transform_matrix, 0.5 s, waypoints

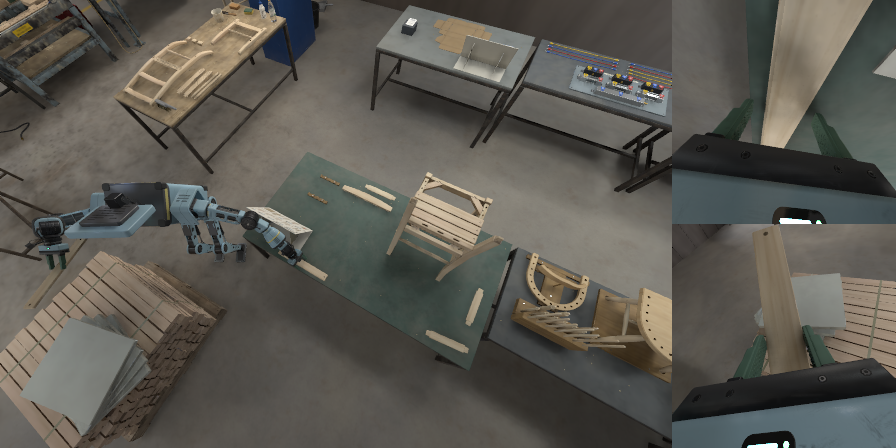R 437 -346 1167, 85 1 -53, 1 -100 -1, 51. L 276 831 599, 20 33 -92, -86 51 0, 82. Base. Camera 766 1169 2402, -40 -5 -91, 0 100 -5
right matrix: 0.530 0.006 0.848 0.437 -0.002 -1.000 0.008 -0.346 0.848 -0.006 -0.530 1.167; gripper: 0.051
left matrix: -0.471 -0.859 0.201 0.276 -0.792 0.512 0.332 0.831 -0.388 -0.003 -0.922 0.599; gripper: 0.082
base: 0.000 0.000 0.000

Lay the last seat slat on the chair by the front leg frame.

right matrix: 0.536 0.005 0.844 0.437 -0.002 -1.000 0.007 -0.346 0.844 -0.006 -0.536 1.167; gripper: 0.041
left matrix: -0.474 -0.858 0.198 0.276 -0.790 0.514 0.334 0.831 -0.388 0.002 -0.922 0.599; gripper: 0.022
